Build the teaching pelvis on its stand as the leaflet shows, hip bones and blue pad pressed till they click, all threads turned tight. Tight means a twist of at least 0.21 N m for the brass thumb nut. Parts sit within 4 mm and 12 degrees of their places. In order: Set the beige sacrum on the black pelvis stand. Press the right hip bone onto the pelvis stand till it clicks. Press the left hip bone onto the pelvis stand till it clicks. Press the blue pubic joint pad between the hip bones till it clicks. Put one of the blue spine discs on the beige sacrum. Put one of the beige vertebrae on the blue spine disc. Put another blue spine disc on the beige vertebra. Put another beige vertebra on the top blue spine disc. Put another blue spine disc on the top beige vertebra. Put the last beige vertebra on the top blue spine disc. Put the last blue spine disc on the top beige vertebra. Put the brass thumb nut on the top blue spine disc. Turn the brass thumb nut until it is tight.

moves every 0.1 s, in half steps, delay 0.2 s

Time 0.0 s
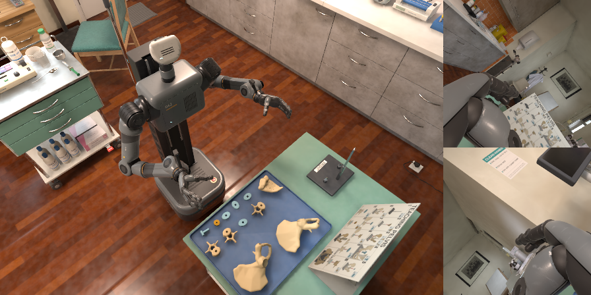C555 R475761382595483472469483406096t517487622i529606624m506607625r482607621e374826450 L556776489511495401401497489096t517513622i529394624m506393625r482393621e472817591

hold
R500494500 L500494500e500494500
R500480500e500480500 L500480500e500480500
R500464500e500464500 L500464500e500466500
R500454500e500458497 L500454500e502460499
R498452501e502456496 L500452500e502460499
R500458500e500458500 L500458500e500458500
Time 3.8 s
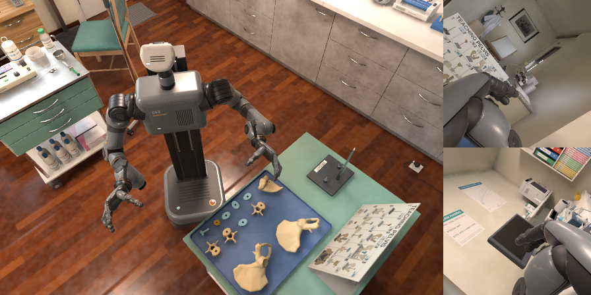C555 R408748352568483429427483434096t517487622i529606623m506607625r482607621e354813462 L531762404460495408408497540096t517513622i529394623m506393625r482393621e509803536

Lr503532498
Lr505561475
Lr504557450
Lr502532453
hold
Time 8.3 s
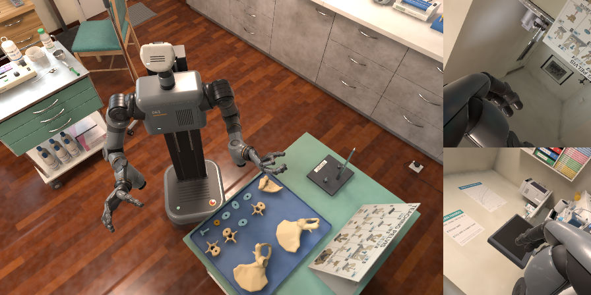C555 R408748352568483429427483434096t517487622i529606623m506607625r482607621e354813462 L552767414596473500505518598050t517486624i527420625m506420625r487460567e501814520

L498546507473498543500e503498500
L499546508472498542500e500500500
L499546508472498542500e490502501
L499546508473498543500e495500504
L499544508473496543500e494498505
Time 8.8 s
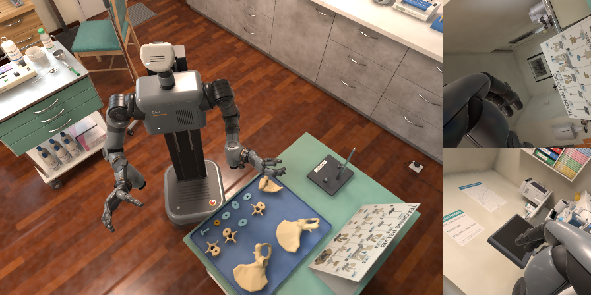C555 R408748352568483429427483434096t517487622i529606623m506607625r482607621e354813462 L552779416600509503494541591050t517486624i527420625m506420625r487460567e502813520

L495546509474494540500e487500503
L482550510474490540500e493502501
L473552512477486540500e505500496
L468552511477482540500e508502491
L465552511478480539500e495504488
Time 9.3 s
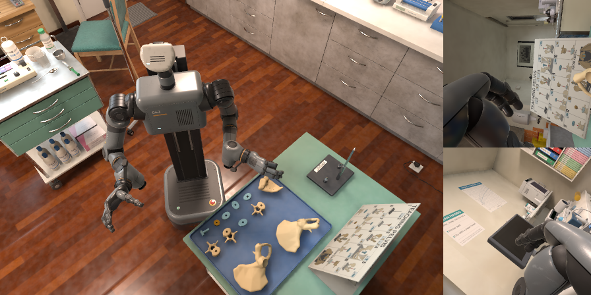C555 R408748352568483429427483434096t517487622i529606623m506607625r482607621e354813462 L549795419587550501466556575050t517486624i527420625m506420625r487460567e500813521

L464552510479480541500e488504489
L465552511479480541500e495502494
L465554514479480541500e497502500
L466554513478480539500e491500505
L466552513478480539500e491498508
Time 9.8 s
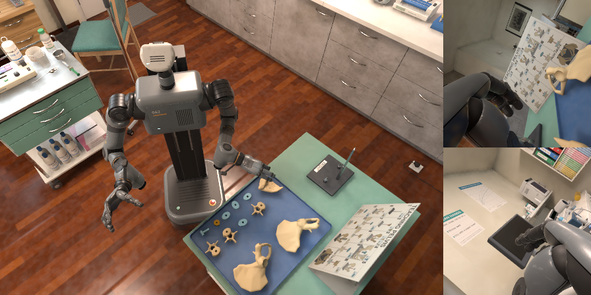C555 R408748352568483429427483434096t517487622i529606623m506607625r482607621e354813462 L538811422561579501433551555050t517486624i527420625m506420625r487460567e499814520

L471546512483484535500e491496511
L478534508486488527500e501496510
L487522506491490518500e508496506
L494510502e507498502
Le503500500
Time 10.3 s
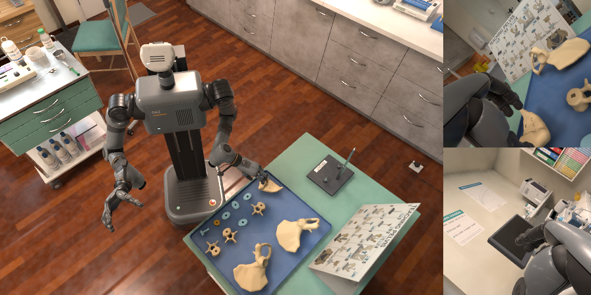C555 R408748352568483429427483434096t517487622i529606623m506607625r482607621e354813462 L531823424537593494415537537050t517486624i527420625m506420625r487460567e499813523

L500500500
hold
L506508501
L517528502497500500500
L524542501
L523544499
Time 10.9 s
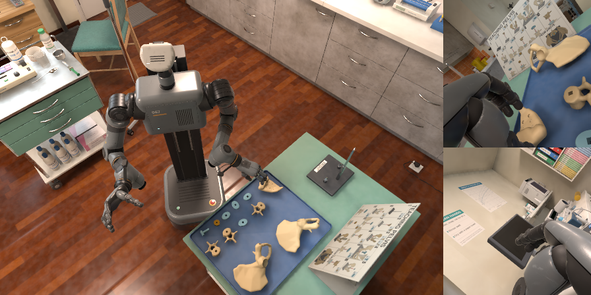C555 R408748352568483429427483434096t517487622i529606623m506607625r482607621e354813462 L531824424537593494414536537050t517486624i527420625m506420625r487460567e499812524

L519542497
L516538497
L512528498
L506514501
hold
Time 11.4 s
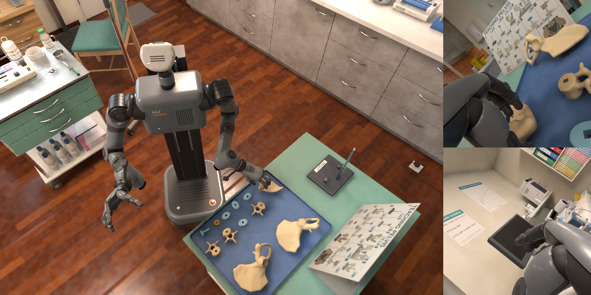C555 R408748352568483429427483434096t517487622i529606623m506607625r482607621e354813462 L537836423537593493414536536050t517486624i527420625m506420625r487460567e500811526

hold
hold
Lt500495500i500505500m500505500
hold
Lt500495500i499505500m500505500
Lt500496500i499506500m500505500
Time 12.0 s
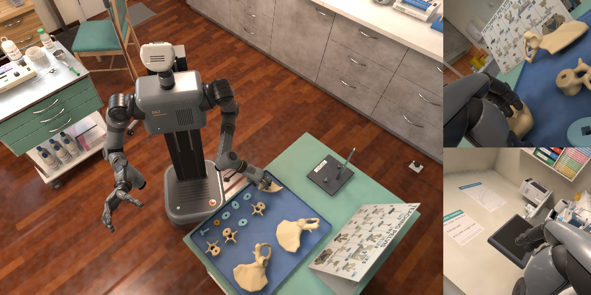C555 R408748352568483429427483434096t517487622i529606623m506607625r482607621e354813462 L537837424537593493414536536043t517483624i526424625m506423625r487460567e500811526

Lt500496500i499506500m500505500
Lt500496500i499506500m500505500
Lt500496500i499506500m500505500
Lt500496500i499506500m500500499
Lt500495500i499506500m500499500
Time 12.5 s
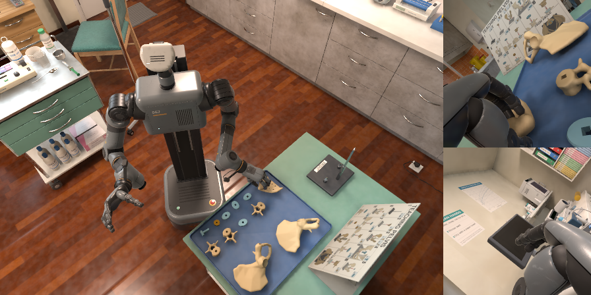C555 R408748352568483429427483434096t517487622i529606623m506607625r482607621e354813462 L537837423537593493414537536030t517477624i525432625m506430625r487460567e500811526

Lt500495500i499507500
Lt500495499i500504499m500502500
Lt502481494i499510496m500509497r500500498
Lt504468487i499516493m500515494r500500497
Lt504464485i498519492m500516493r500500497
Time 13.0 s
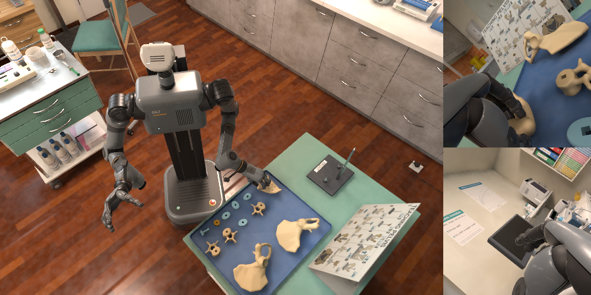C555 R408748352568483429427483434096t517487622i529606623m506607625r482607621e354813462 L537837424537593493414536536024t517474624i525436625m506431624r487460566e500811526

Li498521492m500517493r500500497
Lr500500497
Lr500500497
Lt505466485r500500497
hold
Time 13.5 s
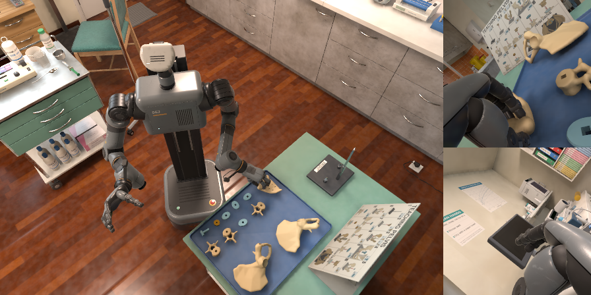C555 R408748352568483429427483434096t517487622i529606623m506607625r482607621e354813462 L537837424536593493414536536022t516472623i525437625m506432624r487460561e500811526

L500488500t506466485r500499497
L500464500e509502495
L502444499e509506489
L504432499499500498500r500499499
L514424498497496500500
L533416499494492502500
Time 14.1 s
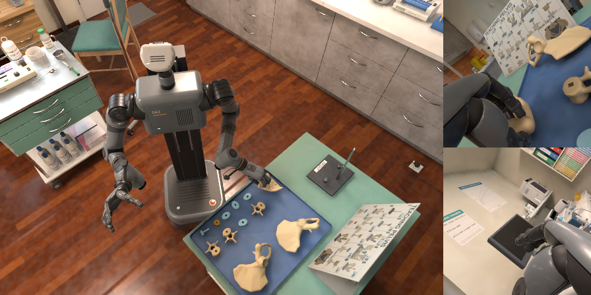C555 R408748352568483429427483434096t517487622i529606623m506607625r482607621e354813462 L537828423536593493414537536021t517472623i525437625m506432624r487459558e501812524

L549412496491488505500
L559410495488484507500e519518435
L560412497488484507500e527516426
L563410497488484505500e526514413
L563408497488484505500e518512397
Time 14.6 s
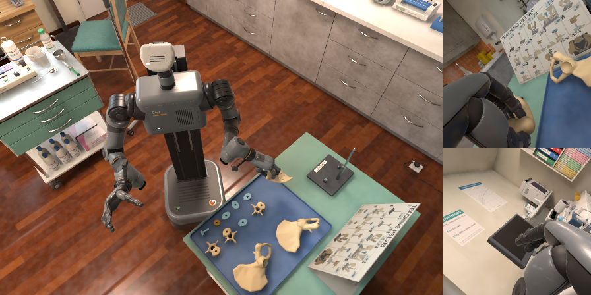C555 R408748352568483429427483434096t517487622i529606623m506607625r482607621e354813462 L549805423533594489409535524021t517472623i525437625m506432624r487458557e505816509

L563408497487482506500e517504384
L563410497487482506500e521492378
L563410497488484505500e524480373
L563410497488484505500e522466370
L563408497488482505500e526450372
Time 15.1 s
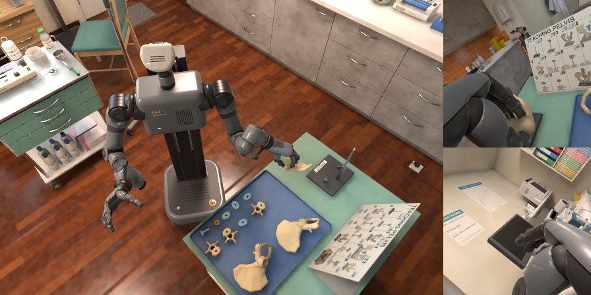C555 R408748352568483429427483434096t517487622i529606623m506607625r482607621e354813462 L566781423529594482405530506021t517472623i525437625m506432624r487458557e510816478

L563410497488482505500e523436374
L566414497487482506500e515424378
L574420498482480507500e509414386
L586430503479476510500e506406398
L596444509475472511500e508400413
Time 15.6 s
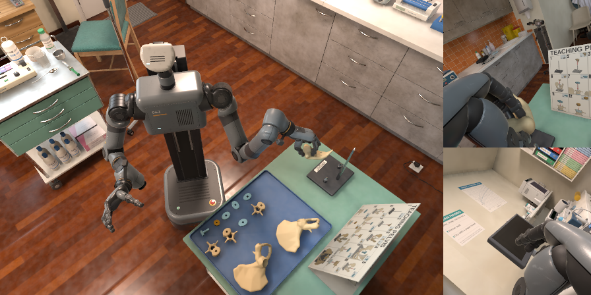C555 R408748352568483429427483434096t517487622i529606623m506607625r482607621e354813462 L583757422525593474403522488021t517472623i525437625m506432624r487458557e516797444

L601460509473470512500e516410437
L606468511471468512500e537418466
L607472512469466513500
L607472512469466513500
L607472512469466513500
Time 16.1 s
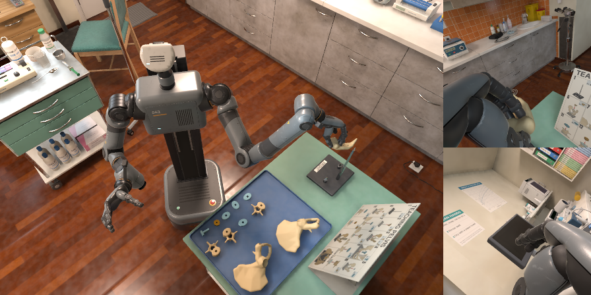C555 R408748352568483429427483434096t517487622i529606623m506607625r482607621e354813462 L609746424521588457408502460021t517472623i525437625m506432624r487458557e524772429

L598478514468466514500
L584488516467468517500
L567498517467470517500
L552506519464470517500
L543512517464470517500
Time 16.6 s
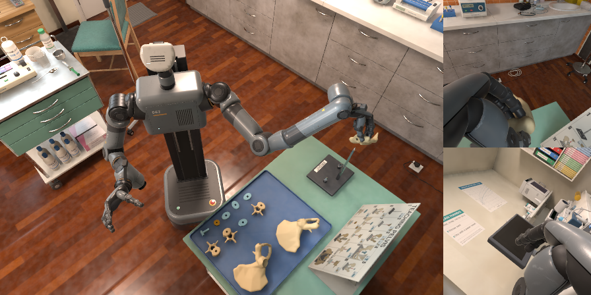C555 R408748352568483429427483434096t517487622i529606623m506607625r482607621e354813462 L634741427522575438425472440021t517472623i525436625m506432624r487458557e537753432

L537514516464472520500
L537516516464472520500
L538516518464472520500
L533518517464474520500
L524520516463476521500
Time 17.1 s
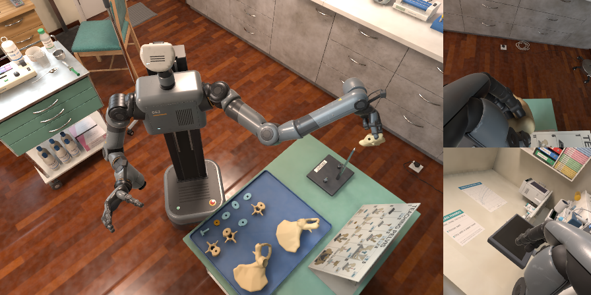C555 R408748352568483429427483434096t517487622i529606623m506607625r482607621e354813462 L646744430528556422450439439021t517472623i525436625m506432624r487458557e543745437

L510526515463478521500
L493532514462480524500
L480536514461482525500
L476538515462484524500
L475538513462486524500
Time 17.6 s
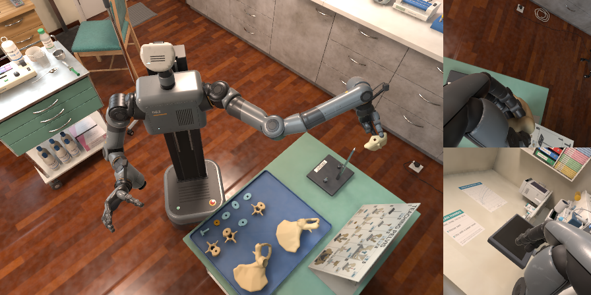C555 R408748352568483429427483434096t517487622i529606623m506607625r482607621e354813462 L649751434536532412477412459021t517472623i525436625m506432624r487458557e544742438

L475538513461486525500
L475540513461486525500
L476538512462486524500
L478532511465488521500
L482524507474490516500
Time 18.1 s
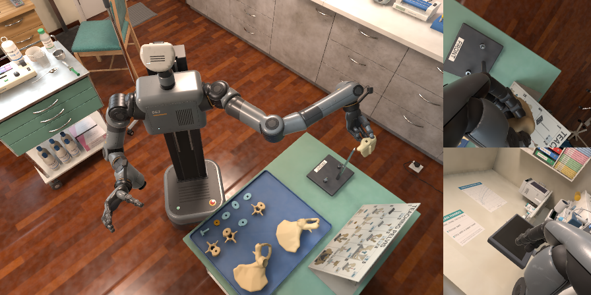C555 R408748352568483429427483434096t517487622i529606623m506607625r482607621e354813462 L643761437544507411502400493021t517472623i525436625m506432624r487458557e543740436

L490516506485494510500
L494506502494498505500
hold
hold
hold
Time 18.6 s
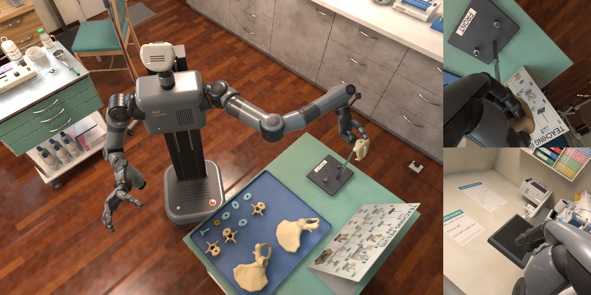C555 R408748352568483429427483434096t517487622i529606623m506607625r482607621e354813462 L640766439550497413513401511021t517472623i525436625m506432624r487458557e542738436

hold
hold
L500498503
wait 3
L492510506500498500500
L488520510502496499500
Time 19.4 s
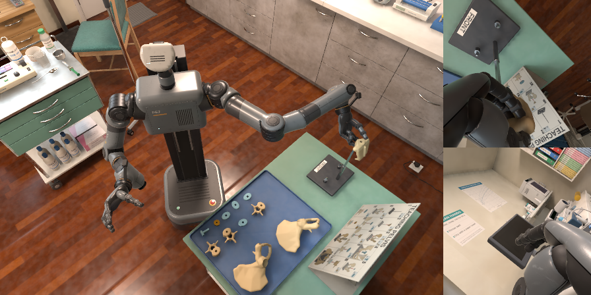C555 R408748352568483429427483434096t517487622i529606623m506607625r482607621e354813462 L640765439550497413513401510021t517472623i525436625m506432624r487458557e542738436

L491524508502496499500
L496524501
L498524501
L500526500
L500528500
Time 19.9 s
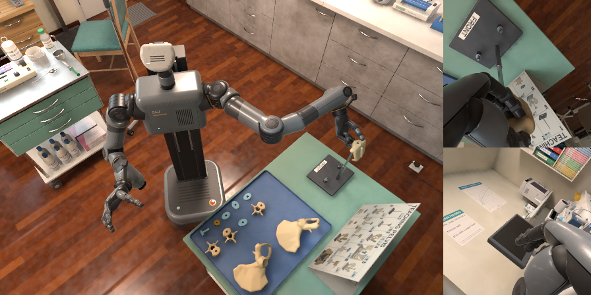C555 R408748352568483429427483434096t517487622i529606623m506607625r482607621e354813462 L638771440552498415512401510021t517472623i525436625m506432624r487458557e541741435

L499534498
L497548500
L498564501
L500570500
L500572500
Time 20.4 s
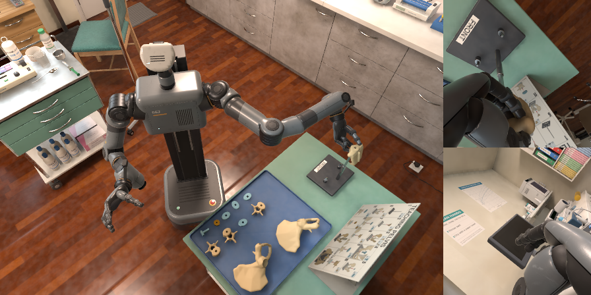C555 R408748352568483429427483434096t517487622i529606623m506607625r482607621e354813462 L638782440552498414512401510021t517472623i525437625m506432624r487458557e542746435

L500572500
L498572501
L498558501
L498544501
L500532500
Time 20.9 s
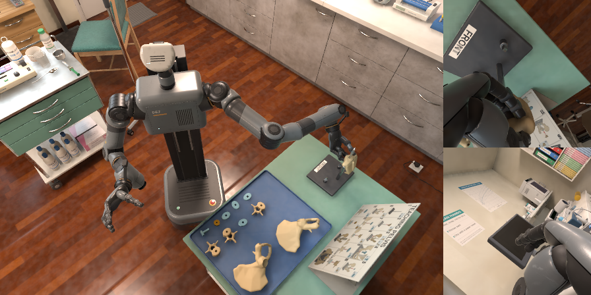C555 R408748352568483429427483434096t517487622i529606623m506607625r482607621e354813462 L638800440552498414512401510021t517472623i525437625m506432624r487458557e542753437

L499526498
L499518498t506464485m500513495r500499499
L500514497
L500512497
Li499517493m500510496
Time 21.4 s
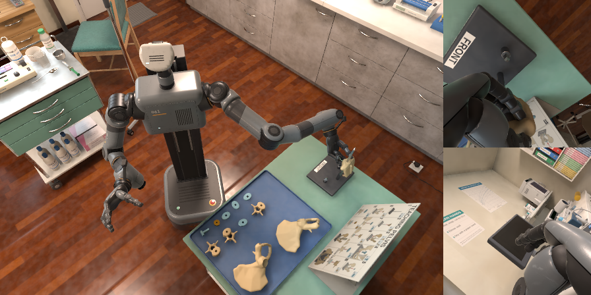C555 R408748352568483429427483434096t517487622i529606623m506607625r482607621e354813462 L638807441552497415511401510021t517475623i525440624m506436623r486457557e543757439

hold
L500510497500504500500
L502508496500506500500
L502512496498504501500
L502516496498504501500
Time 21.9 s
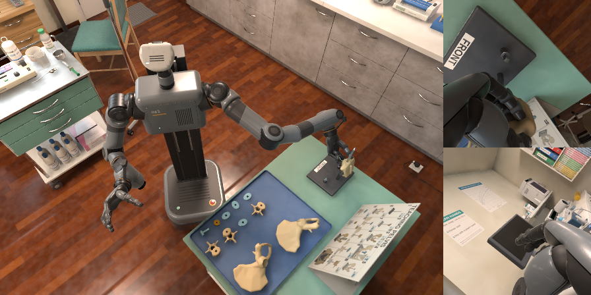C555 R408748352568483429427483434096t517487622i529606623m506607625r482607621e354813462 L638807441550497413510401509021t517475624i525440624m506436623r486457556e543758439

L499520496
L499524496
hold
hold
hold
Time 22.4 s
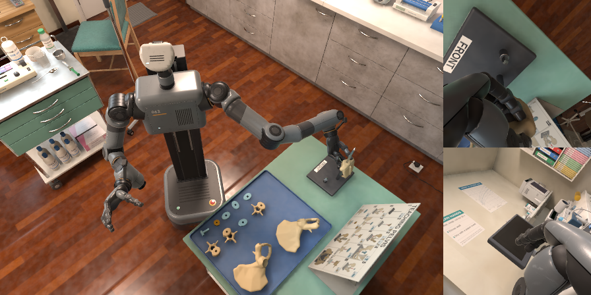C555 R408748352568483429427483434096t517487622i529606623m506607625r482607621e354813462 L638810440549497413510401510021t516476624i525440624m506436623r486457556e544759440

Lt507461484m500509497
L500500500500500500500
hold
Lt507460483i499516493
hold
L500500500500500500500
hold
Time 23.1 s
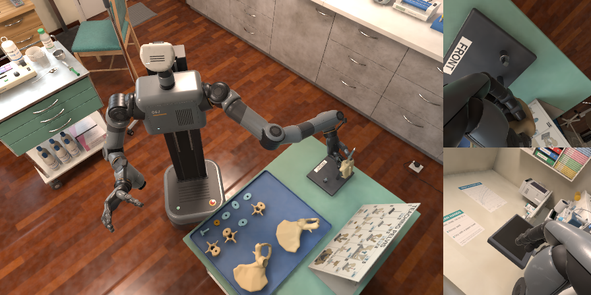C555 R408748352568483429427483434096t517487622i529606623m506607625r482607621e354813462 L638810441549497413510401509021t516475624i525439624m506435624r486457556e544759440

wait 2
Lt507462484
Lt503481495i499508497m500505498
Lt500501500i500499500m500501500
Lm500499500
Lt500501500i500498500m500498500
Lt500501499i500498500m500497500
Lt501502499i500497500m500496500
Lt501506499i501490500m500489500r500502504
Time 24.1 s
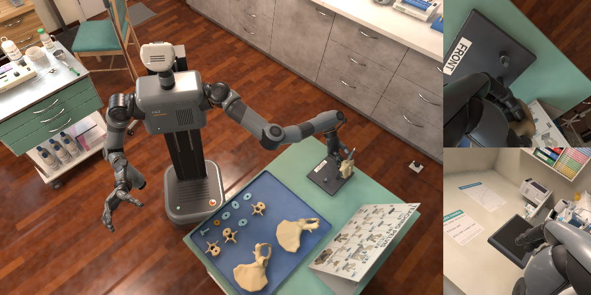C555 R408748352568483429427483434096t517487622i529606623m506607625r482607621e354813462 L638810441549497413510401509026t516478624i525437624m506434623r486457556e544759440

Lt501504500i501490500m500488501r500501505
Lt500502500m500488501r500501505
Lt500499500m500491501r500501506
Lm500493501r500501505
Lr500501504
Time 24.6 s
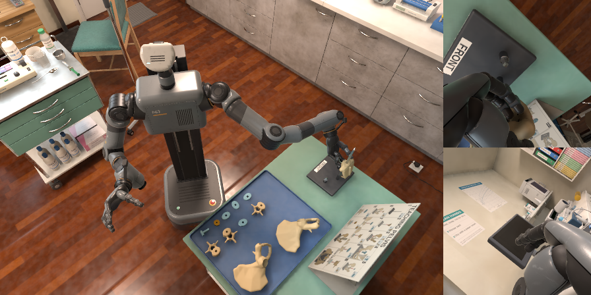C555 R408748352568483429427482434096t517487622i529606623m506607625r482607621e354813462 L639810441549497413510401509041t517482623i526427624m506422624r487458561e544759440

L499500496m500497501
Lm500498501
Lm500499501r500500501
L493504504498500501500m500500501
L483506514497500503500m500501501
L478506521m500501501
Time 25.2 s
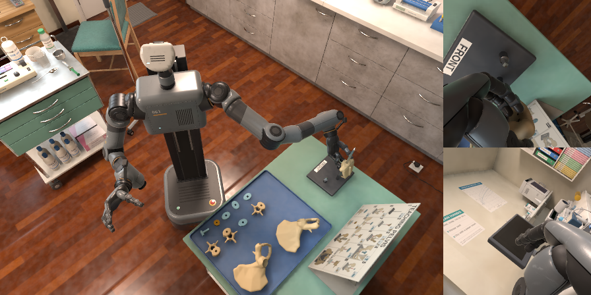C555 R408748352568483429427482434096t517487622i529606623m506607625r482607621e354813462 L638810441549497413510401509042t517481623i526426624m506420625r487460567e544759440

L481502524t500499501m500501501
L487500519m500504500
Lm500505499
hold
hold
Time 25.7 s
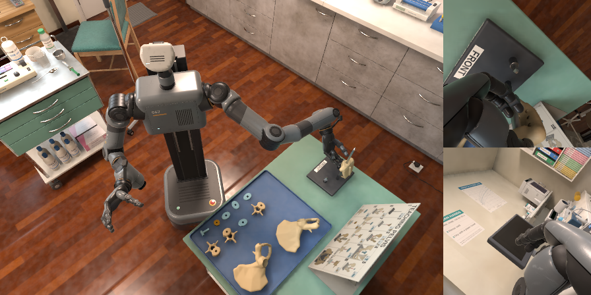C555 R408748352568483429427483434096t517487622i529606623m506607625r482607621e354813462 L634811446549496413511401510040t517481624i526426624m506423626r487460567e544760440

hold
Lt500502500i500498501
Lt500509501i501489502m500494501r500501506
Lt500520501i502482502m500483502r500497528
Lt500527499i503474499m500473501r498468550
